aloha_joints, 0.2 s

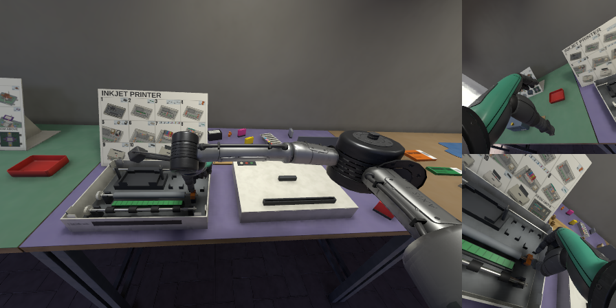R joints 97 33 -89 109 47 -92 95, 544 -60 79, 5 1 -100, 94 -33 4, 7, tips 15 31 124, 16 62 125, 7 43 69, -10 41 63, -21 40 58. L joints 77 70 -19 105 69 -87 20, 532 395 374, 34 1 -94, -94 -1 -34, 96, tips 15 12 123, 21 -106 124, 4 -106 125, -13 -107 122, -28 -104 102. Torso joints 197. Base. Camera 170 -30 439, 77 -30 -56, -32 -94 6
[1.350, 1.229, -0.328, 1.825, 1.196, -1.527, 0.355, 1.00, 0.015, 0.012, 0.123, 0.021, -0.106, 0.124, 0.004, -0.106, 0.125, -0.013, -0.107, 0.122, -0.028, -0.104, 0.102, 1.695, 0.568, -1.561, 1.899, 0.826, -1.608, 1.662, 0.07, 0.015, 0.031, 0.124, 0.016, 0.062, 0.125, 0.007, 0.043, 0.069, -0.010, 0.041, 0.063, -0.021, 0.040, 0.058, 0.197, 0.000, 0.000, 0.000]

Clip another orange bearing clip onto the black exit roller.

[1.356, 1.225, -0.330, 1.824, 1.193, -1.531, 0.354, 1.00, 0.015, 0.012, 0.123, 0.021, -0.106, 0.124, 0.004, -0.106, 0.125, -0.013, -0.107, 0.122, -0.028, -0.104, 0.102, 1.742, 0.681, -1.548, 1.931, 0.881, -1.631, 1.656, 0.09, 0.015, 0.030, 0.124, 0.016, 0.063, 0.125, 0.007, 0.043, 0.070, -0.010, 0.041, 0.064, -0.021, 0.040, 0.058, 0.196, 0.000, 0.000, 0.000]
